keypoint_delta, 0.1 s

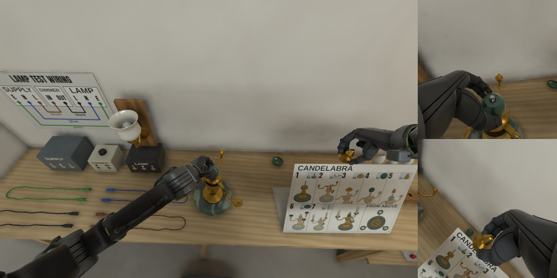R 358 377 271, -6 100 0, -12 0 99, 18, tips 12 24 104, 20 56 105, 6 52 105, -8 36 47, -18 35 42. L 10 560 337, 54 83 12, 22 -1 -97, 39, tips 12 -13 105, 20 -65 105, 5 -64 106, -9 -36 47, -18 -35 42. Base. Head 3 49. Camera 1583, 0 75 66, 100 0 0

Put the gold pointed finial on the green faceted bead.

R500500500498499514502499485t503521493i498487495m500493497r500500500l500500500 L500500500501500496499500504t500501500i500498500m500498500r500501500l500500500 B500500500 E500500
